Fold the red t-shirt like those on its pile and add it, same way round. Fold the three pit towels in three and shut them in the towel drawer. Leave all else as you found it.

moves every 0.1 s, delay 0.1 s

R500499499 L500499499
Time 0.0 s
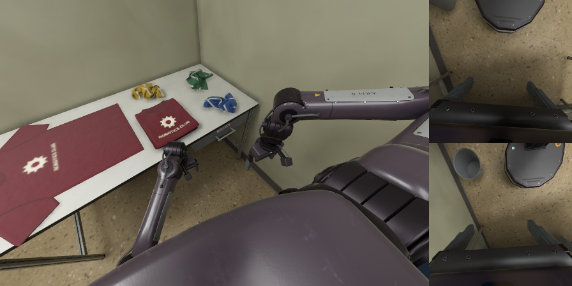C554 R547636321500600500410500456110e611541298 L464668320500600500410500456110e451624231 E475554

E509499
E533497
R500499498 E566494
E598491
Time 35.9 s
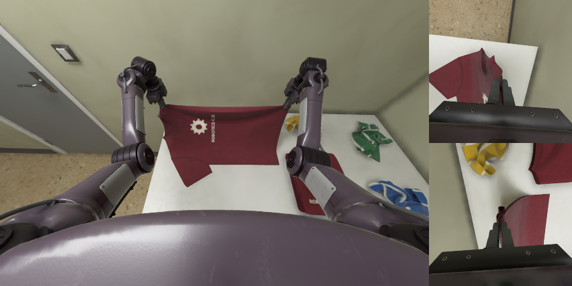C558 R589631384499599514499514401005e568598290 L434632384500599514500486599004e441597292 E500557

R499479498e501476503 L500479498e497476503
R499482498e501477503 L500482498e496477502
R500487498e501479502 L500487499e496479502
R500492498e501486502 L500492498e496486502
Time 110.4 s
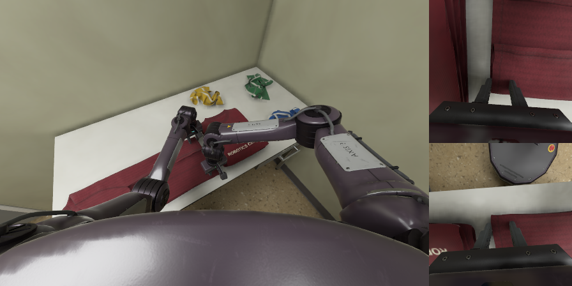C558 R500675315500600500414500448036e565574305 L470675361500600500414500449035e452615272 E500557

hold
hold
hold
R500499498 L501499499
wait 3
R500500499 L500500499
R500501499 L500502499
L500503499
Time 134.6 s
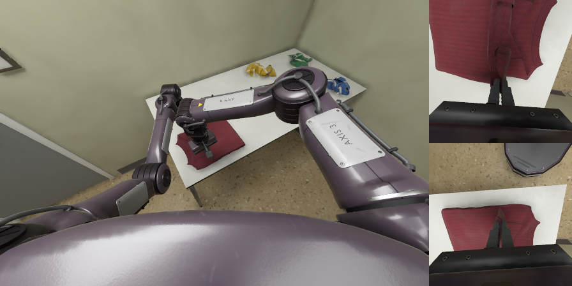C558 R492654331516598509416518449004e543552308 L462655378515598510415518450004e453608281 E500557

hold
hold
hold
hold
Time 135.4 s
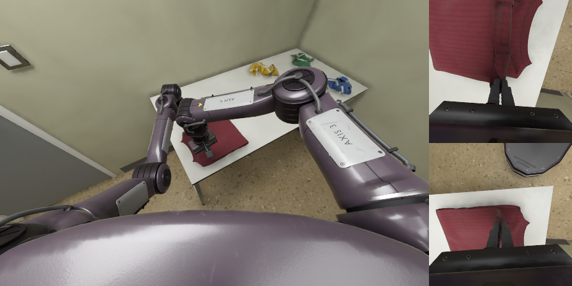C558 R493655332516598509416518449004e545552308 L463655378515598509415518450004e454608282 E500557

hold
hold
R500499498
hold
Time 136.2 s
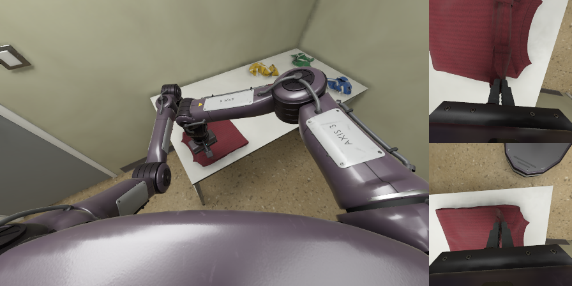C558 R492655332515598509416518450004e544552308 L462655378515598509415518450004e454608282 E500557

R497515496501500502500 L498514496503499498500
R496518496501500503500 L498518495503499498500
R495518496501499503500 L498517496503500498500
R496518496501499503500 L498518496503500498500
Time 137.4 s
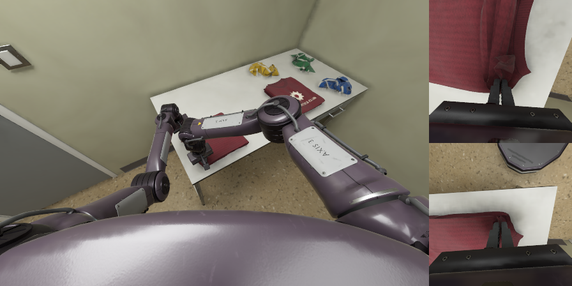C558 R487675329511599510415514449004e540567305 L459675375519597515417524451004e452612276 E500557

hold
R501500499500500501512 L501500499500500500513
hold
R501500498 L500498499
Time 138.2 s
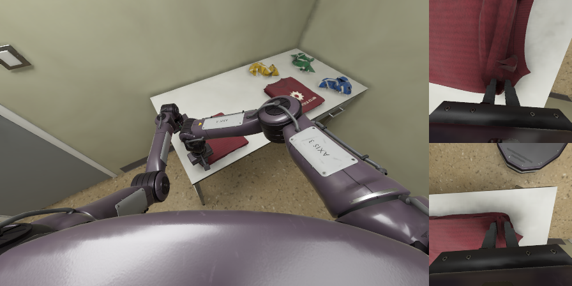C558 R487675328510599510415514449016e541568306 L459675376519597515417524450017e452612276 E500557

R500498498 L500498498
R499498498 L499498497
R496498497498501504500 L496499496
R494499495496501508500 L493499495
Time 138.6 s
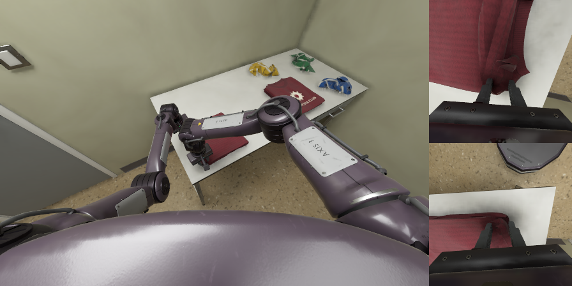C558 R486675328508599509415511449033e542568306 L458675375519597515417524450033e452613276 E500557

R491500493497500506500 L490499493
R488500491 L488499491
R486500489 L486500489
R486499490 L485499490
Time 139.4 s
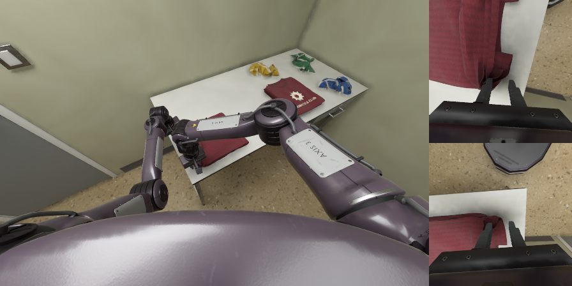C558 R476671322502600506414505449033e539568305 L448671369519597516417524450033e452616270 E500557

R508469503e511481506 L508469503
R515467507e517479507 L514467507
R522471511e520480507 L522469511
R525477513499500500500 L526476513
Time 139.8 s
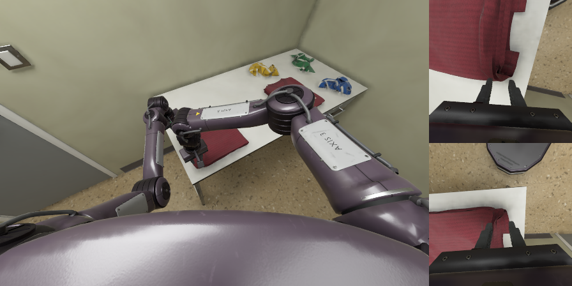C558 R480659325502600506414505449033e544561307 L452660372519597516417524450033e453615273 E500557

R517486509 L517486509
hold
L500499498
hold
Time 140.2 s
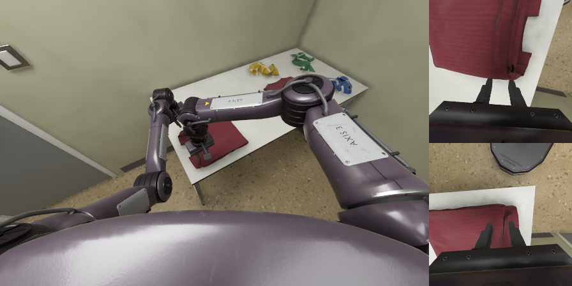C558 R485654328502600505414505449033e550556309 L457654375519597515417524450033e454612276 E500557

hold
R502500499
B501498500
B506491501
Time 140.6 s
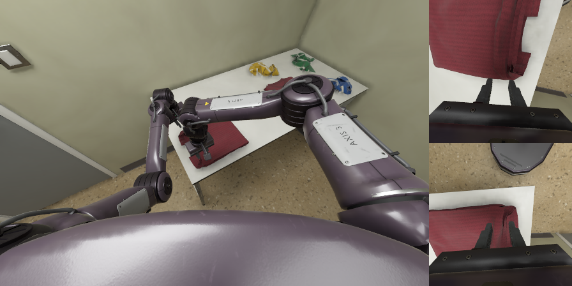C558 R486655328502600506414505449033e550556309 L458654375519597515417524450033e454612276 E500557

B512482501
B518472501
B523464501
B528457502
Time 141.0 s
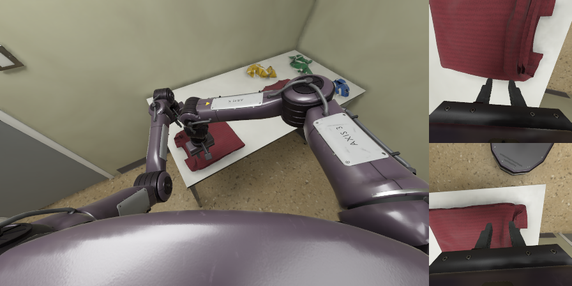C558 R487655328503600506414505449033e552557310 L459654375519597515417524450033e456612277 E500557

B531452502
B533448502
B534446502
B535446502
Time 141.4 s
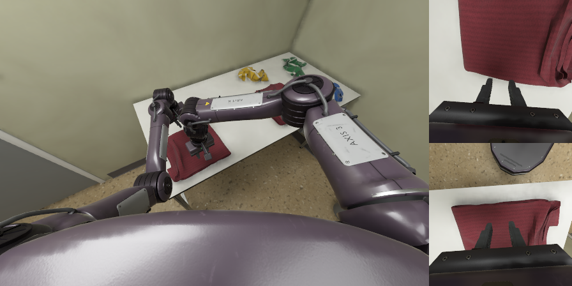C558 R486655328502600505414505449033e548556307 L458654375519597515417524450033e452612274 E500557

B534447502
B532450502
B529456502
B524462502
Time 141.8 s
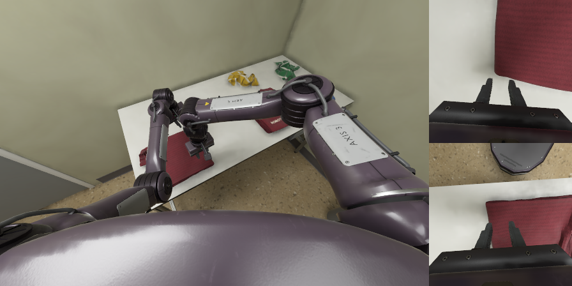C558 R485655327502600505414505449033e547556306 L457654375519597515417524450033e451612274 E500557

B519470502
B514478501
B508488500
hold
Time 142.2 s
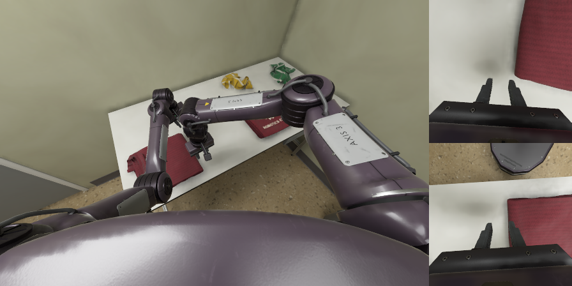C558 R485655327502600505414504449033e549556308 L457654374519597515417524450033e453612275 E500557

hold
R495506494499500501503 L495506494497500504504 B500500500
R493513492497500503507 L494513491494501508507
R494517492496501504500 L494517490493501510500
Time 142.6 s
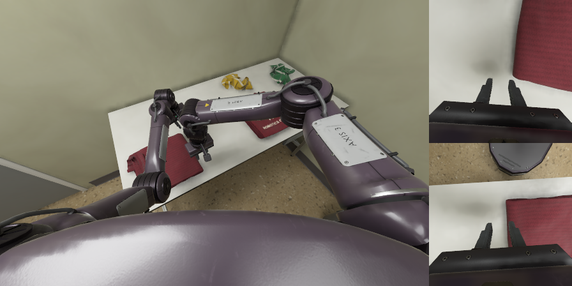C558 R485656327501600504414503449033e551557309 L457656374515598512416519449033e454612277 E500557

R494516492496501504506 L494516490493501510511
R492515490497500504500 L493515489493501510500
R491514490497500504503 L492514489493501509500
R492515490497501504500 L492515489494500508500
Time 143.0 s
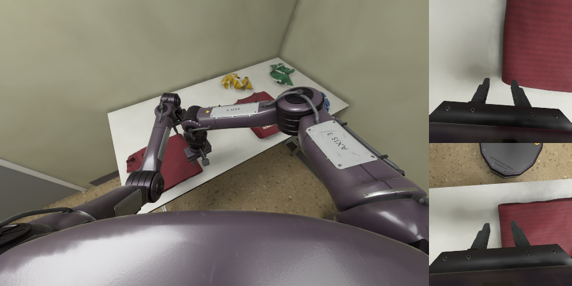C558 R480665322495600498414494450046e549564308 L453665369498600500414498450044e447612278 E500557

R494516492497501503500 L494515491495500507500
R498517496 L497516494497501505500
R500518498 L500517498499501502503
R501518499500500501500 L501518499
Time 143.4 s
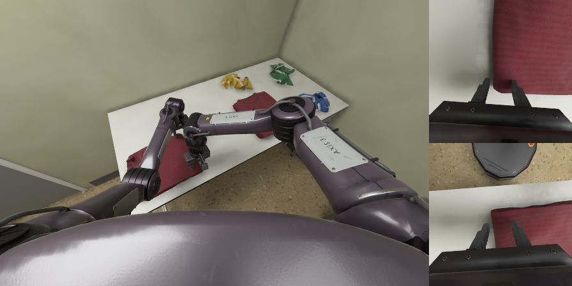C558 R479673320492600495414491451046e548570306 L451673366491599494414489451044e445611279 E500557

R501517499 L501516499
R501510498e496504498 L501510498
Re496499500
R501499499 L501500498
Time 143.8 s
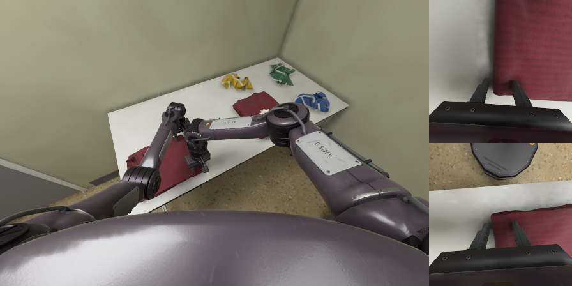C558 R479677320491599495414490451046e547572305 L451678366491599495414490451047e445610279 E500557

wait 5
R501499499
hold
hold
R501500499
R501501499 L500501498
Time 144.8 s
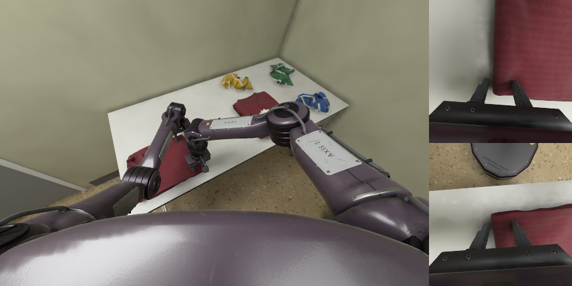C558 R479678321491599495414490451046e547572306 L451677367491599495414490451047e445610280 E500557

L500503498
R501501499 L500504498
L501503499
R500501499 L501503499
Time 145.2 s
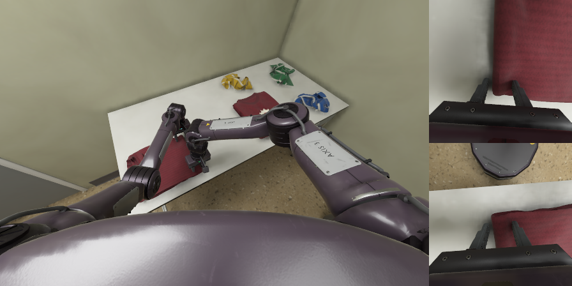C558 R479678321491599495414490451046e547572306 L451679367491599495414489451047e445610280 E500557

L500503498
R501501499 L500503498
R501501499500500500492 L500503498500500499492
hold
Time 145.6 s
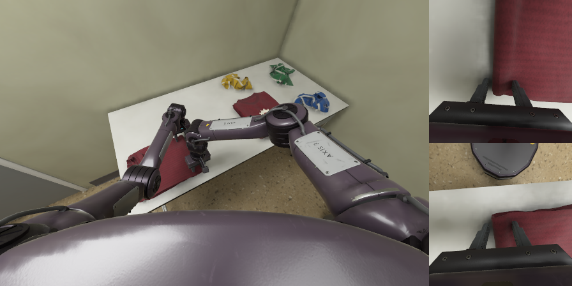C558 R479679321491599495414490451046e546573306 L451679367491599495414489451047e445610280 E500557

hold
hold
hold
L501503499501500500497
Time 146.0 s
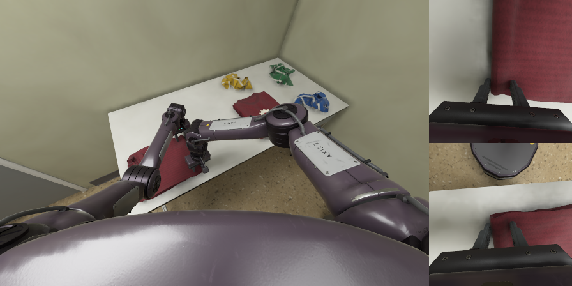C558 R479679321491599495414490451038e546573306 L450679367491599494414489451039e445610281 E500557

R501501500
R501502500 L502504498
R501501499500500500490 L501504498500500499492
R501501499500500500490
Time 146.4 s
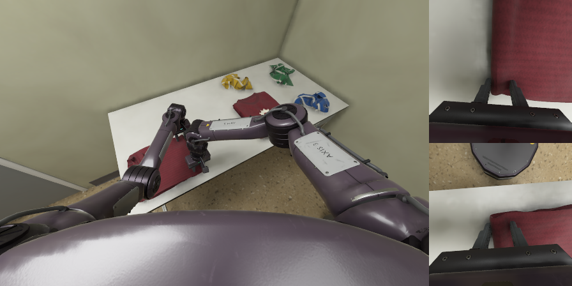C558 R479679321491599495414490451038e546573306 L450679367490599495414489450031e445610281 E500557

R501501500500500500490
hold
R501501500
hold
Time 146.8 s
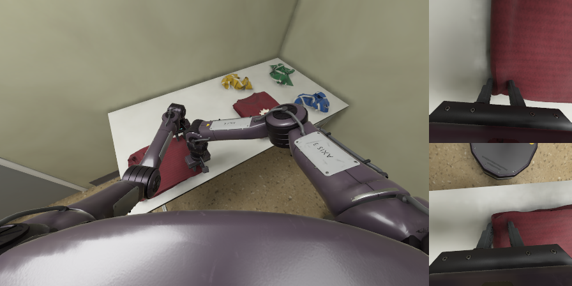C558 R478679321491599495414489451029e546573306 L450679367491599495414489450031e445610281 E500557

R501502499501500499492 L502504499500500499490
L502504499500500499490
L501504498500500499490
L501503498
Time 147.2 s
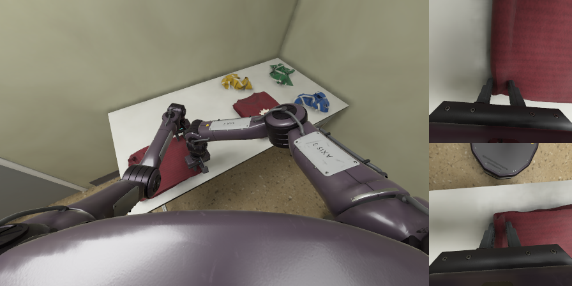C558 R478679321491599495414490450022e546573306 L450679367491599495414489450031e445610281 E500557

hold
hold
R502501500500500500491 L501504498500500500490
L501504498500500500490
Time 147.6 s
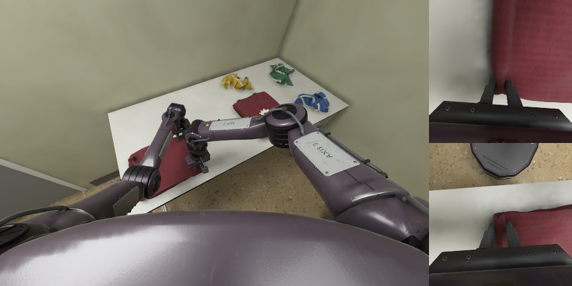C558 R478679321491599495414490450022e546573306 L450679367491599495414490450017e445610281 E500557

hold
R502502499
R501500500500500500500 L500499499500500500500
hold
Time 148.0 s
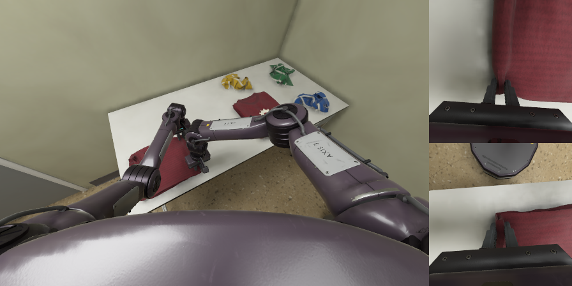C558 R478679321490599495414489450015e547573306 L451678367491599495414489450014e445610281 E500557

hold
hold
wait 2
R501501499500500500493 L501501499500500500493
R500501499500500500493 L501501499500500500493
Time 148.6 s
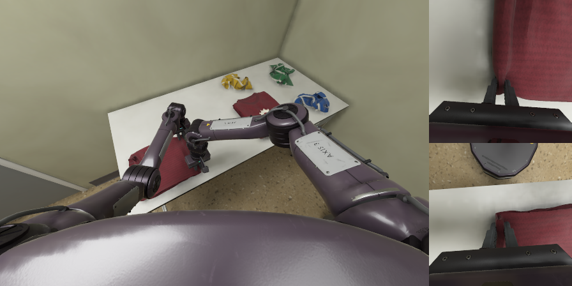C558 R478679321490599495414489450015e547573306 L450678367491599495414489450014e445610281 E500557

R500500499500500500493 L500501499500500500493
hold
R501501499500500500494
R501502498500500500495 L501502498500500500495
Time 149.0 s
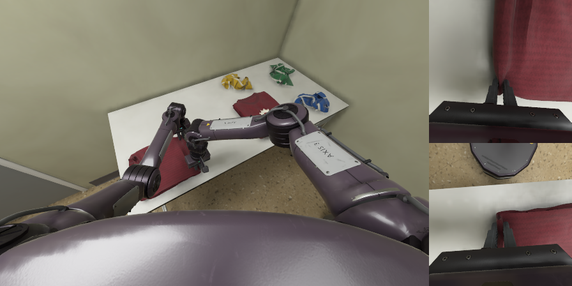C558 R478678321490599495414489450011e547573306 L450678367490599494414489450009e445610281 E500557

R501501498500500500495 L501502498500500500495
L501502498500500500495
hold
hold
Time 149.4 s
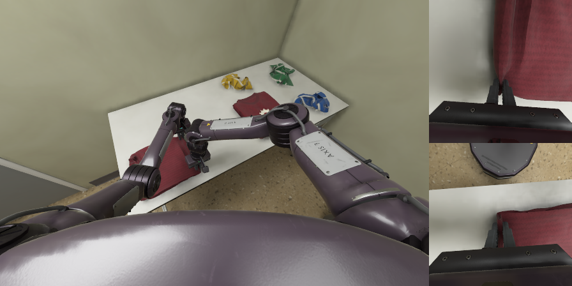C558 R478678321490599495414489451009e547573306 L451678367490599494414489450007e445610281 E500557

R501502499500500500495
R501501499500500500495
R501501498
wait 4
L500502499
R500497498e496497499 L500498499e500494502
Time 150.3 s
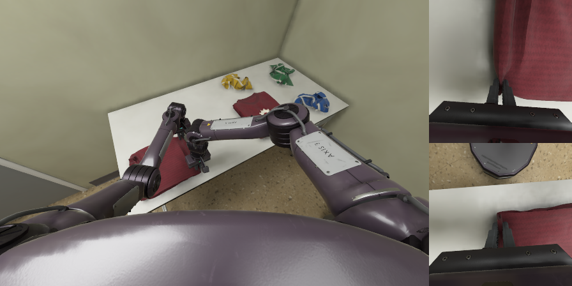C558 R478678321490599495414489451008e547573306 L450678367490599494414489450007e445610281 E500557

R500490498e496490499 L501491498e500488501
R500483498e497483499 L501483499e501481501
R501476498e499479500 L500476499e500478502
R501474498e500478500 L501474498e500478502
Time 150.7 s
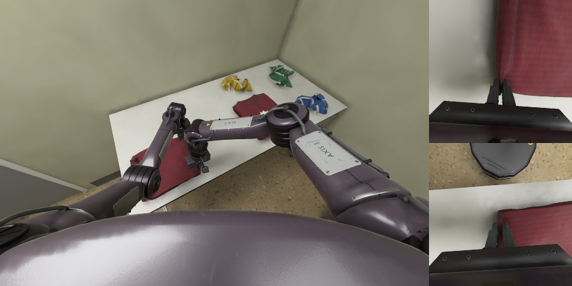C558 R478678320490599495414489451008e547572305 L451677367490599494414489450006e445610280 E500557

R501477499e499480500 L501477498e500478502
R501480499e498482499 L501479499e501478503
R501482499e497483499 L501481499e501478504
R501482499e497483499 L501481499e501478504
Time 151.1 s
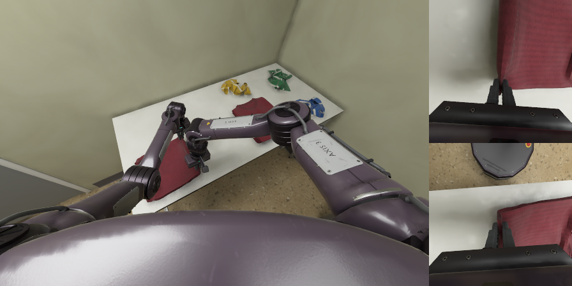C558 R478677320490599495414489451008e547572306 L451677367490599494414489450006e445610280 E500557

R501481499e497483499 L500481499e500478504
R501480499e498482499 L501480499e500478503
R501480499e498482499 L501480499e501478503
R501481499e497483499 L501481498e501478503
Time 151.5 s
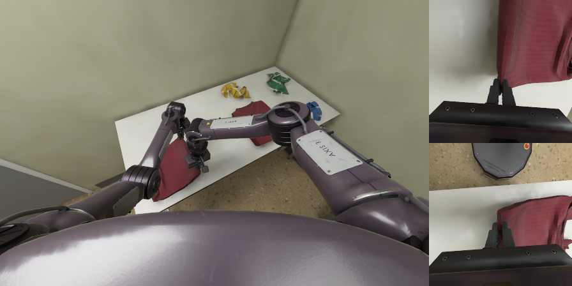C558 R478677320490599495414489451008e548572306 L451677367491599494414489450006e445610280 E500557

R501483499e497483499 L501482498e500477504
R501487498e496485498 L500486499e500476505
R501493498 L500492499e501484505
Le501493503
